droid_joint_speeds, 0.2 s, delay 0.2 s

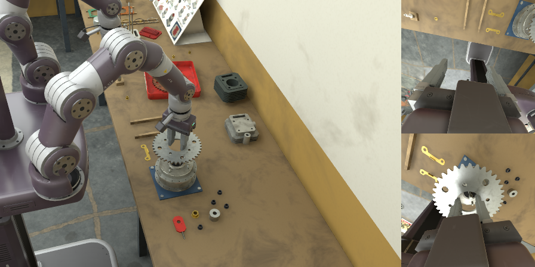R joints -21 24 27 92 0 37 -23, 434 -42 168, 0 0 -100, 71 -71 0, 34. L joints 8 -19 22 126 0 50 -8, 285 221 311, 1 1 -100, -1 -100 -1, 94. Torso joints 798. Base. Camera 88 -1007 1199, 29 66 -69, 94 -32 9

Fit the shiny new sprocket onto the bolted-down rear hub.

[0.05, 0.06, 0.08, 0.01, 0.02, -0.17, -0.06, 0.59, 0.00, 0.00, 0.00, 0.00, 0.00, 0.00, 0.00, 0.00, 0.000, 0.000, 0.000, 0.00]
